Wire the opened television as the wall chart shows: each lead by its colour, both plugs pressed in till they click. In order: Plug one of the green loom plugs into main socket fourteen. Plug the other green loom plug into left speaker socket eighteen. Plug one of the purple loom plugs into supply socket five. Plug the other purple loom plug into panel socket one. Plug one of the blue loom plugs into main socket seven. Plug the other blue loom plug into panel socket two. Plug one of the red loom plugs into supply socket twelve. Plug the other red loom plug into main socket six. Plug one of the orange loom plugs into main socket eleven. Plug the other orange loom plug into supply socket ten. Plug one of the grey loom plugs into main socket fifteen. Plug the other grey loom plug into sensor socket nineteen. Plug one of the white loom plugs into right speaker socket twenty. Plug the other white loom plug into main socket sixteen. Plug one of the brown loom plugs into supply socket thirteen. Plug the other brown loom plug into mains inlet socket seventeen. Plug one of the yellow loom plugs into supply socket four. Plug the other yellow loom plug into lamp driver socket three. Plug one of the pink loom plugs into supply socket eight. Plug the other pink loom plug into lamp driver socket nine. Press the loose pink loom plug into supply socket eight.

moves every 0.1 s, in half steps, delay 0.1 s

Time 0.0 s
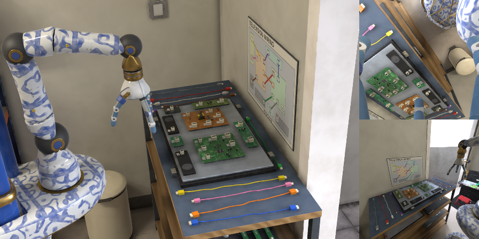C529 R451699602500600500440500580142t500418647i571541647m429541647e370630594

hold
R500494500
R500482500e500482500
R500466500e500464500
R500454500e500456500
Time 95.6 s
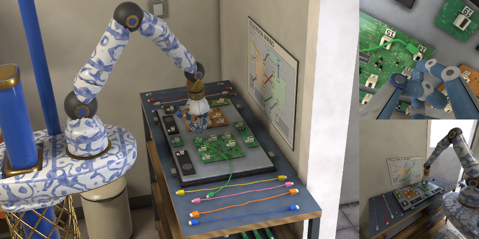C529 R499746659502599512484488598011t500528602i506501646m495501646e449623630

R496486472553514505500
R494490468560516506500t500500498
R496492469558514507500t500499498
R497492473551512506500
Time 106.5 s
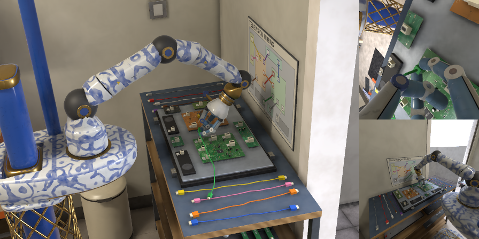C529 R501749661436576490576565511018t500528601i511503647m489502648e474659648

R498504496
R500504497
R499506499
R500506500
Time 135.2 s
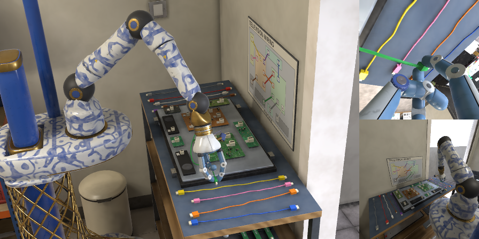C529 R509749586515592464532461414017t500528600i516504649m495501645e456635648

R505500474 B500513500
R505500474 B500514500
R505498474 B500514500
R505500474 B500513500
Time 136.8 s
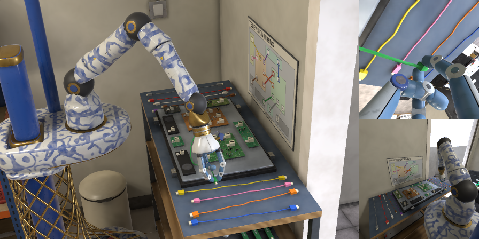C529 R509749586520591465538459417017t500528600i516504649m495501645e451636648

R483500504494452489500
R482500505491446483500
R482500505488446484500
R485500505485448484500
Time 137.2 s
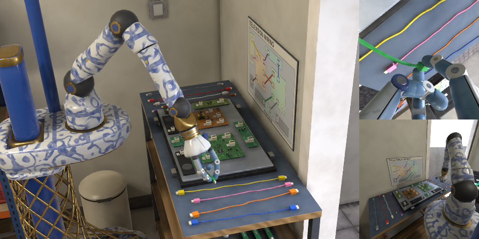C529 R506749587538587469558452435017t500528600i516504649m495501645e442631637

R492508503485454484500
R499520501487462485500
R510534498490472488500
R518544495491478489500
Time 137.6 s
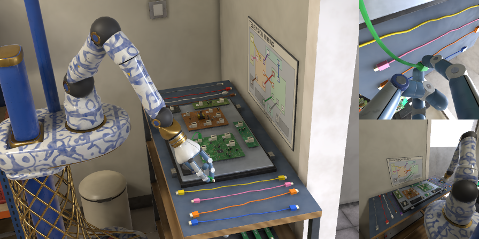C529 R505752588558578476570437466017t500528600i516504649m495501645e430634619

R521548492495486493500
R519546491497492497500
R517538494497496497500
R514526497
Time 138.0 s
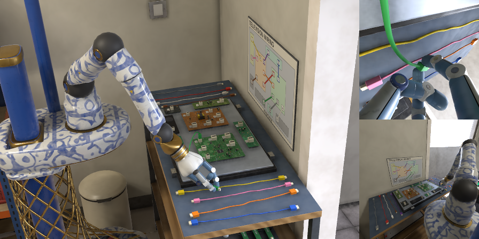C529 R509761586563575479570433475017t500528600i516504649m495501645e434642613

R507516498
R504510498
Rm499502501
Rm499504501
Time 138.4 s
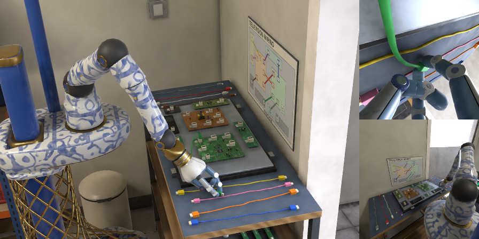C529 R511764586564574479569432476017t500528600i515504649m495501645e436646612

Rt500500501m500505501
Rm503506500
Rm508505498
Rt500500501i509505500m494508499
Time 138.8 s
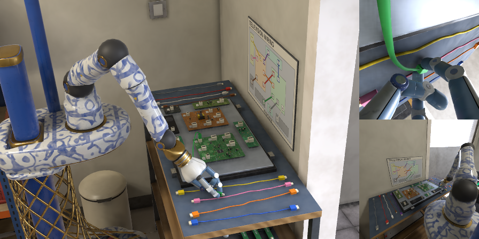C529 R511765586564573479569432476019t500528601i511505648m489505647e436646612

Ri509504499m493507499
Rt500500501m492505499
Rt500500499i508504500m490503500
Ri503502500m495500500
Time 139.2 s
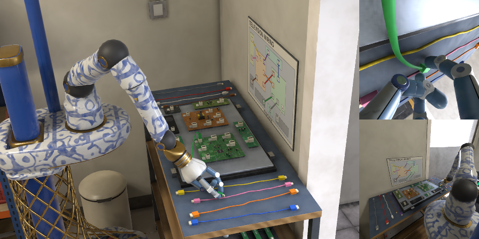C529 R511765586564574479570432476029t500528602i518509647m484511646e436646612

Ri500502500
Rm501500500
hold
Rt500500501
Ri500500499
hold
Rt500500501
hold
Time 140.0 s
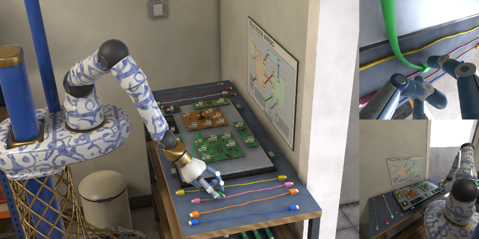C529 R511765586564574479570432476034t500529602i520511646m480512646e436646612

R500498500
R496494502
R490484505
R485464505
R485444505
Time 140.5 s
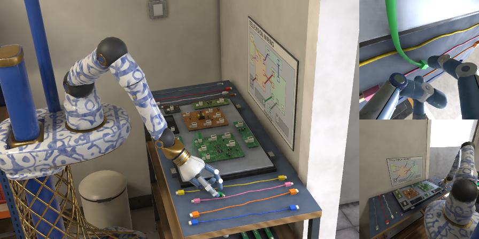C529 R510762586564574479570432476034t500528602i520511646m480512646e435644613

R487422505
R489404503
R492392503
R496388502
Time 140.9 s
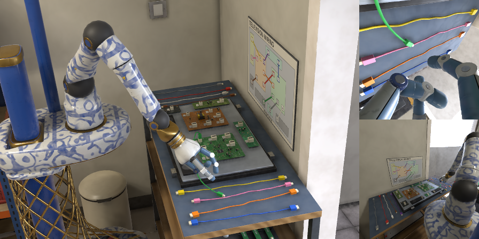C529 R507740587564574478569432476034t500529602i520511646m480512646e422629620

R497400500
R499420499
R500444500
R501466501
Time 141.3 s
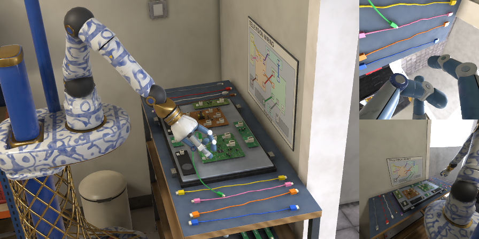C529 R506724587564574478570432476034t500528602i520511646m480512646e412623624

R501486499
R501496499
R500500500
hold
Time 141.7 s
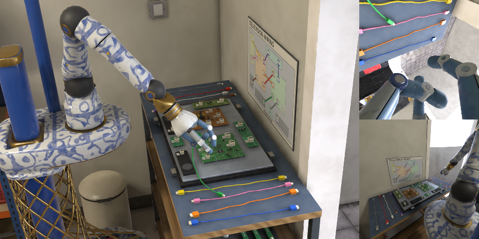C529 R506720588564574479570432476034t500529602i520511646m480512646e408622624

hold
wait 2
R500502500
R500504500501500501500
R497508500502500504500
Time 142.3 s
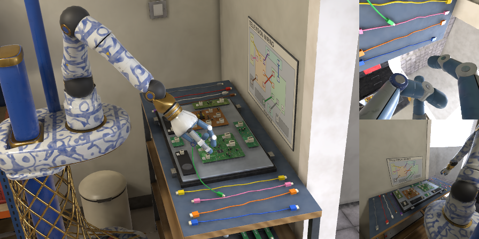C529 R506721588564574479570433476034t500529602i520511646m480512646e408622624

R497510500
R497512503502500504500e512500505
R497514503503500506500e514500505
R499514504e514502505
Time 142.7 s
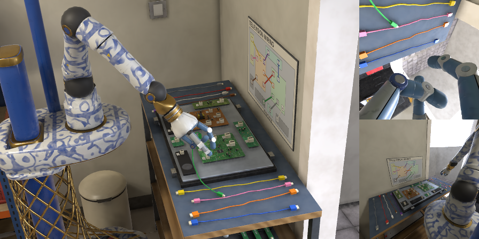C529 R506723588562576480572435475034t500528603i520511646m480512646e410622624

R499514504502500504500e514502505
R500514506504498504500e516502504
R502514504504498504500e517502505
R504512504e519502506
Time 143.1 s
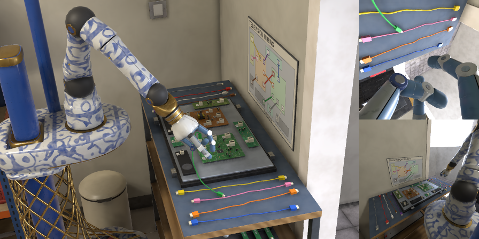C529 R505727589560578482574438474034t500529602i520511646m480512646e413623625

R506510505503498500500e517502508
R507508504e517502508
R510504501500500497500e517502508
R511502500498500496500e516500506
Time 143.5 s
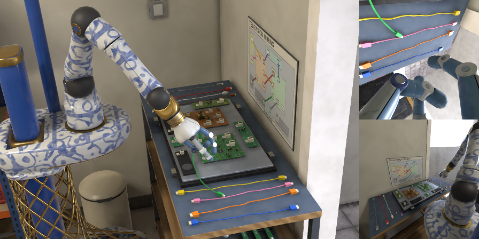C529 R506729589559579484575439474034t500528603i520511646m480512646e417623626

R513500498498500496500e516502506
R513500495498500496500e513502507
R512498492496500496500e513502507
R511496491496500496500e510500507
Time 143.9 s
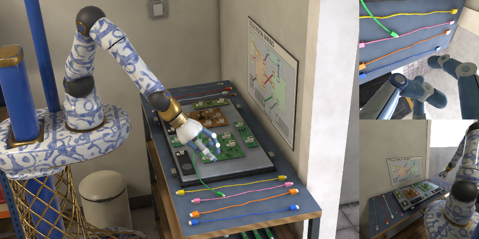C529 R509730589561577483573436474034t500529602i520511646m480512646e421624628

R508496491496502496500e509500505
R507496490496502496500
R507496493
R505496494497500497500
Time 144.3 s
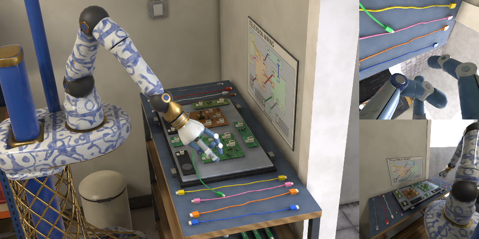C529 R511729587563575480571434476034t500528602i520511646m480512646e423624629

hold
R500498500
hold
hold
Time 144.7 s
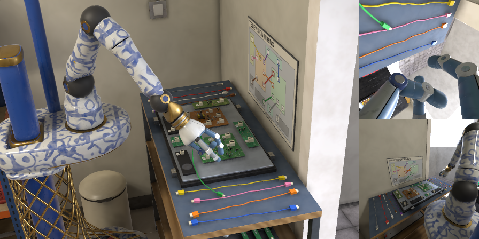C529 R511729586564574479570433477034t500528602i520511646m480512646e423624629

hold
R500508500
R500518500
R499534499500502500500
R499550499
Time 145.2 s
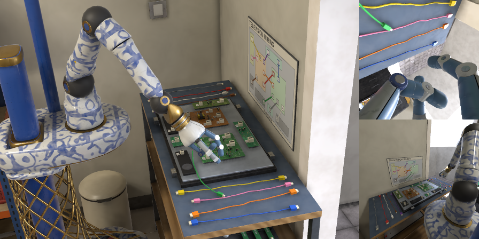C529 R511731586564574479570433476034t500529602i520511646m480512646e425624629

R499562499
R500568497499502501500
R500564497
R499556499
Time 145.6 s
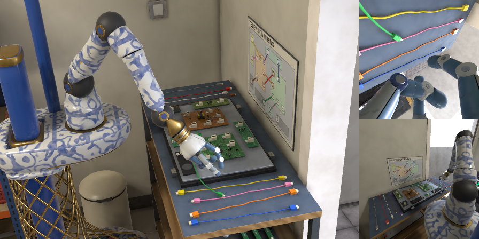C529 R511744586563575479570433475034t500528603i520511646m480512646e436631630

R497540500
R499524501
hold
R500502500e497500494
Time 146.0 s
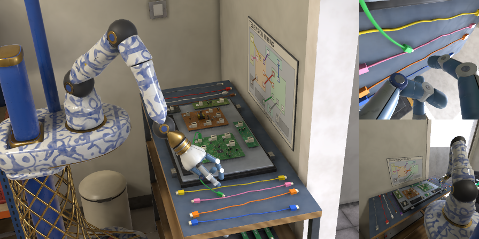C529 R511754586563575478571434475034t500529602i520511646m480512646e443637630

hold
hold
R493494502
R489484503
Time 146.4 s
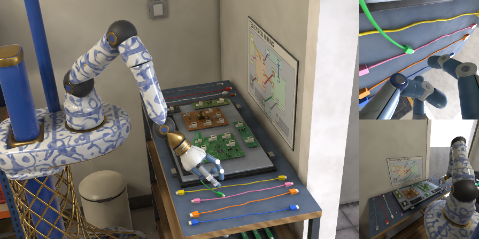C529 R511754586563575478571434475034t500528602i520511646m480512646e443637629

R485464505
R480446507501502501500
R483434506
R489430506503502503500e435458506
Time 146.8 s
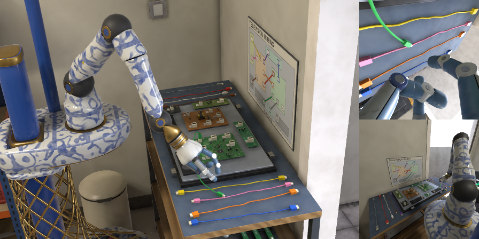C529 R507745587562575478571434475034t500528602i520511646m480512646e434628632

R496444502502502504500e443470497
R499464499
R503482500501500501500
hold
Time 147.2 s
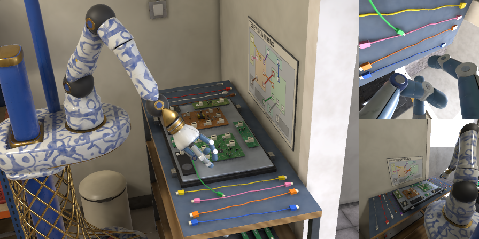C529 R506734587561576478571435474034t500529602i520511646m480512646e426624632

hold
hold
B500498500
B500493500
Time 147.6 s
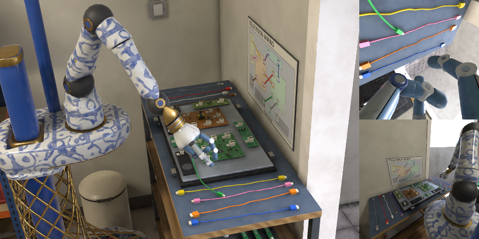C529 R506734587561576478572436473034t500528603i520511646m480512646e425623632

R499500499 B500485500
B500476500
B500469500
B500464500
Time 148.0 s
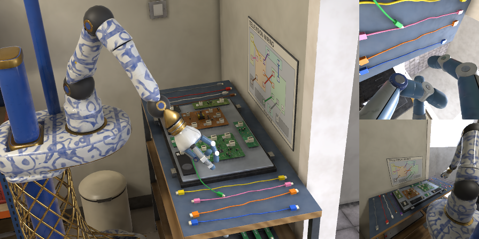C529 R508734579561576478572436473034t500529602i520511646m480512646e427623622

B499458500
B499454500
B500451500
B500450500
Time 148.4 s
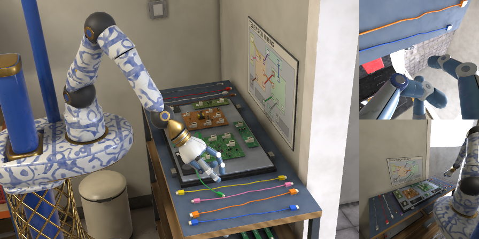C529 R511734563561576478572436473034t500528603i520511646m480512646e430623607

B500450500
B500452500
B499455500
B499458500
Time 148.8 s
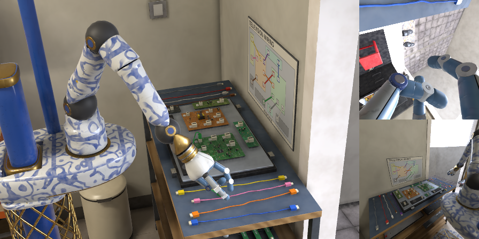C529 R515734542561576478572436473034t500529602i520511646m480512646e434623586

B500463500
B500471500
B500478500
B500486500
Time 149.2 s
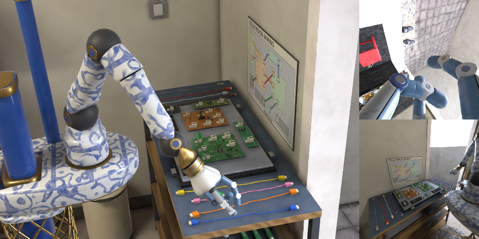C529 R519734525561577478572436473034t500529602i520511646m480512646e438623568

B500494500
hold
hold
hold
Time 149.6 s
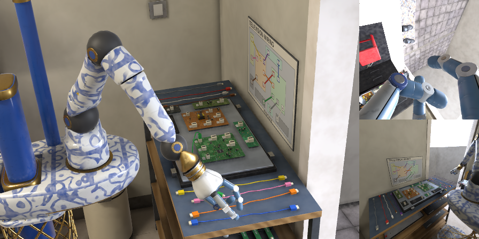C529 R519734522561576478572436473034t500528602i520511646m480512646e438623566

R499500513501502501500
R499500531502504504500
R497502557503506506500
R494506581505508507500
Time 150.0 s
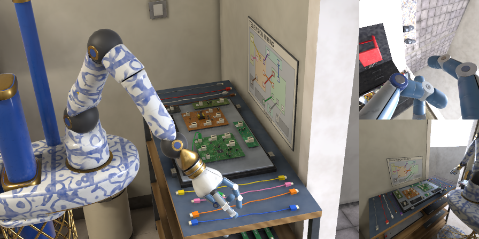C529 R519734525559577478572437472034t500529602i520511646m480512646e439622569

R493508605505510510500
R491512622505512513500
R490516626505512513500
R490518626505512513500e518498614
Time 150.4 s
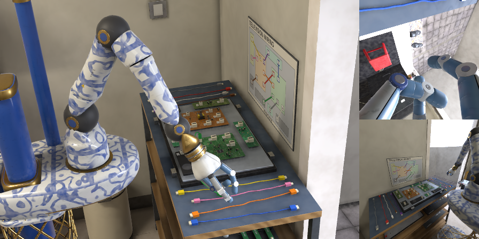C529 R517736547552582477574443464034t500528603i520511646m480512646e443619588

R494524614505512510500e517508605
R494532598503510508500e520516591
R495540579502506507500e523524581
R496546564502504504500e529532575
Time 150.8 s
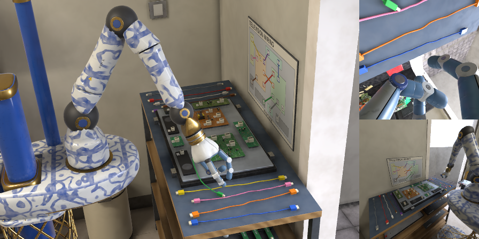C529 R514741572544586475574450456034t500529602i520511646m480512646e447620610

R496544548502502504500e527534565
R496538537
R497526524501502501500
R499516516
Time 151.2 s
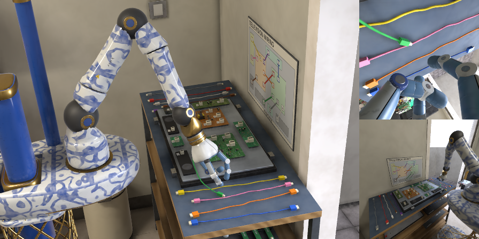C529 R513751583541588475575452454034t500528603i520511646m480512646e453627625

R499508507
hold
hold
hold
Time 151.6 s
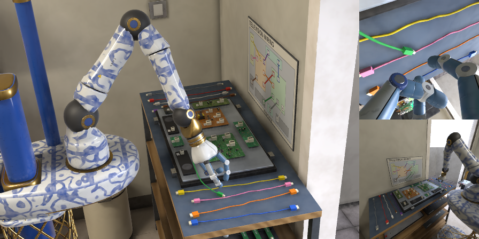C529 R513753585540588475574452453034t500529602i520511646m480512646e454629628

R497510500
R494520503
R490532505
R487542505
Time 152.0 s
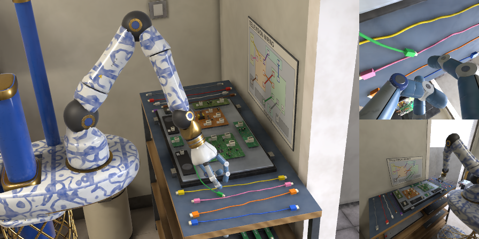C529 R512755585540588475574453453034t500528602i520511646m480512646e455631630

R490540505501502501500e524544536
R494532503e520536529
R497522500e514524518
R499512499e507514510
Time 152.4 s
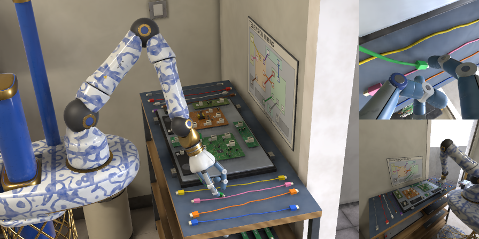C529 R510764586539588475574453452034t500529602i520511646m480512646e460639638

R500504500e501504501
hold
hold
hold
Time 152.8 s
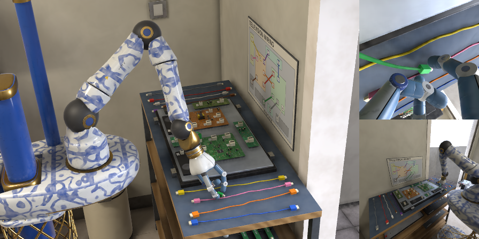C529 R510765586539588475574453452034t500529602i520511646m480512646e461641639

Ri492495501m508495501
hold
Ri491495501m508495501
Ri489494498m511494498
Rm510494497
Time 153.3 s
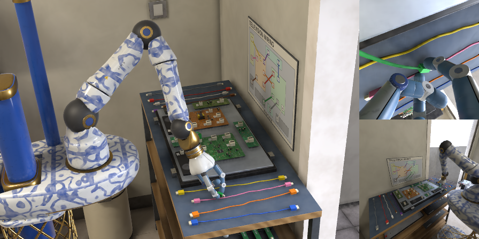C529 R510765586539588475574453452025t500528602i513507648m485509649e461641638

hold
Ri494497497m514491494
Ri492497495
Ri489497494
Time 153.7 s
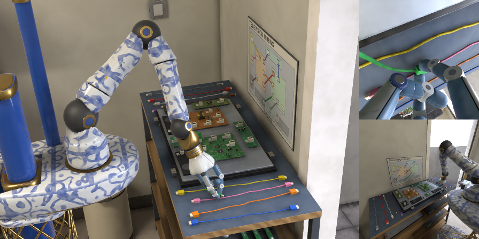C529 R510765586539588474574453452020t500529602i508503647m486509649e461641639

R502504504i488498493
Rt500500498i486499492
Rt500500499i486500492
Ri502505498m503498498
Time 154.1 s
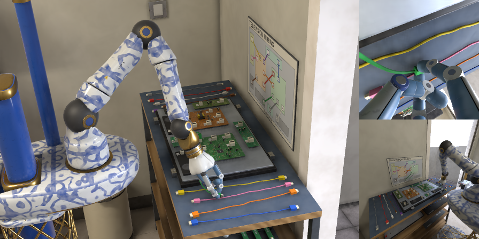C529 R510765586539588474574453452018t500528602i506501645m486508650e461641639

Rt500500501i507507500m500500498
Ri507507500m498501498
Ri508505499m496501498
Ri512505502m497501500
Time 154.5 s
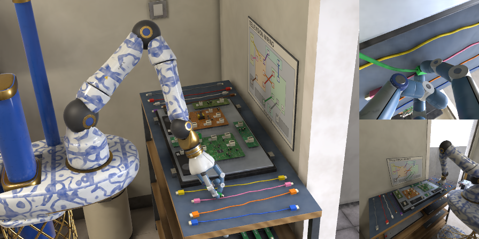C529 R510765586539588474574453452025t500528602i511507644m483510648e461641639

Rt500500499i509504503m498501500
Rt500499498i506502503m498501500
Ri501501501m498501499
hold
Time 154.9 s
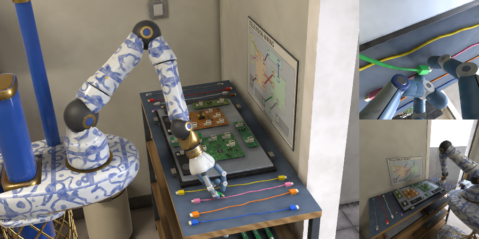C529 R510765586539588475574453452033t500528601i521511646m481511648e461641639

Ri499500500
Rt500501501
hold
Rt500501502
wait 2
R499498499
R496496499499498499500
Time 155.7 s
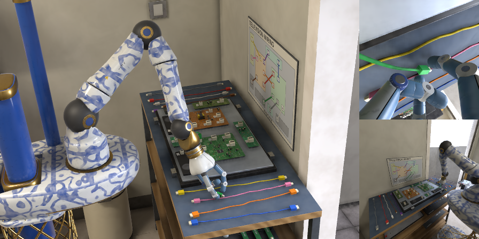C529 R510765586539588475574453452034t500529602i520511646m480512647e461641639

hold
R499498499
hold
hold
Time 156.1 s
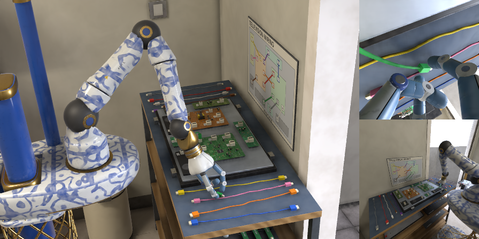C529 R509765586540588475575453453034t500529602i520511646m480512647e461641639

hold
Ri492495501m508495501
hold
Ri492495501m509495500
Ri490494498m510494498
hold
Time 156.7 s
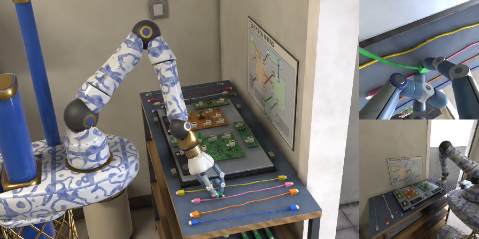C529 R509765586540588475574453453023t500529602i513507648m487508648e461641640

Ri489495496m510495496
Ri487495495m512495495
Ri487496495
Rt500500499
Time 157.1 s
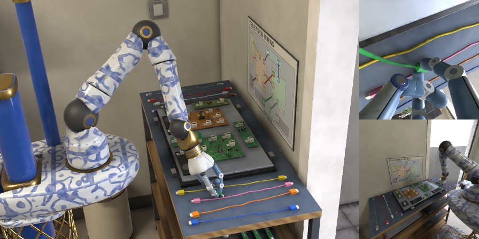C529 R509765586540588475574452453018t500529602i511504648m489504648e461641639

Ri488498495m512497495
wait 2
R500486500
R500472500
R499466499
